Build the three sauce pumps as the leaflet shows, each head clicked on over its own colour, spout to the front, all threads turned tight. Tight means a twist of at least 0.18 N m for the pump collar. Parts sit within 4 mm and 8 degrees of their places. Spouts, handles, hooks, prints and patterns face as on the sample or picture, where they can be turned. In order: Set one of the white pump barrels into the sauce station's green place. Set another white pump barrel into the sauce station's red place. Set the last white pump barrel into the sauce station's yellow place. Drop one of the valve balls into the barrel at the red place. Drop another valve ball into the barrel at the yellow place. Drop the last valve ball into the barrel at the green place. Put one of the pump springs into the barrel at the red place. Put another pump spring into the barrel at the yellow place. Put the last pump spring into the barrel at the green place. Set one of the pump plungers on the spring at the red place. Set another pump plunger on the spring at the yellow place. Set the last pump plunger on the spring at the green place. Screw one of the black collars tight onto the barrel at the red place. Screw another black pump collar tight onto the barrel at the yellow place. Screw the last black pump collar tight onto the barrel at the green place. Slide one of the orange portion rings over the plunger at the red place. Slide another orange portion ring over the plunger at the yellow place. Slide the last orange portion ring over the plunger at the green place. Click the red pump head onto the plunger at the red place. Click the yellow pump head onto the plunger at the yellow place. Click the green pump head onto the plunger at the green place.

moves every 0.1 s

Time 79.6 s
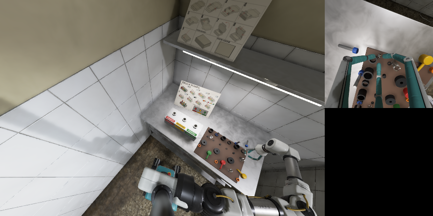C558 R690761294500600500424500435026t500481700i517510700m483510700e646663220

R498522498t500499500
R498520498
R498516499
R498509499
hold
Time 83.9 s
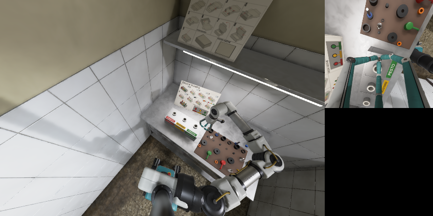C558 R591727345500600500424500435011t500490699i511506699m489506699e637660270

R457503521i489495496
R471507514
R485507506
hold
hold
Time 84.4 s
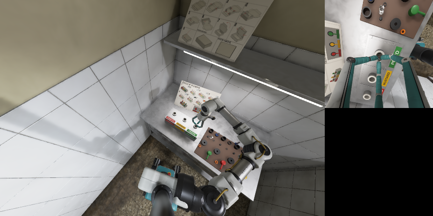C558 R579729351500600500424500435011t500490699i511507699m489506699e632661280

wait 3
R499499499
hold
hold
R499506499
R499512499
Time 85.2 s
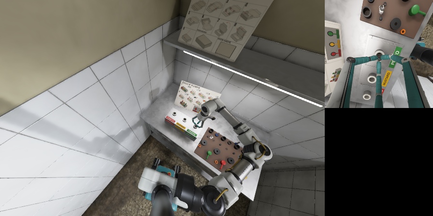C558 R579730351500600500424500435011t500490699i511507699m489506699e632662280

R500516498
R500514498
R499509499
hold
hold
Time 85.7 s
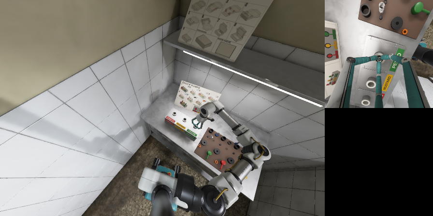C558 R579735351500600500424500435011t500490699i511507699m489506699e632664279

hold
hold
Rt500503499i495497498m505498498
R498498499t500501500i500500501m500500501
Rt500499500i501501500m499500500
R499496499t500498500i501501500m499501500
